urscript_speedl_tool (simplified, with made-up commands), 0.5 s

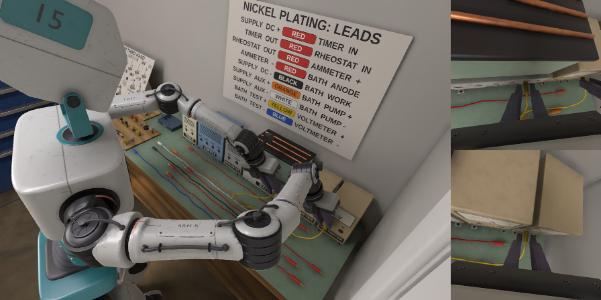R 383 704 519, 51 86 3, 67 -37 -64, 20. L 231 707 662, 51 86 5, 69 -37 -62, 20. Base. Camera 778, 5 63 78, 100 -7 0

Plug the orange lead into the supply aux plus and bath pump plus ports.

right: speedl(in_tool([-0.015, -0.012, -0.066, -0.11, -0.11, 0.56]), a=5)
right: rq_move(222)
left: speedl(in_tool([0.015, -0.135, -0.117, 0.31, 0.11, -0.47]), a=5)
left: rq_move(222)
set_base([0.000, 0.000, 0.000])
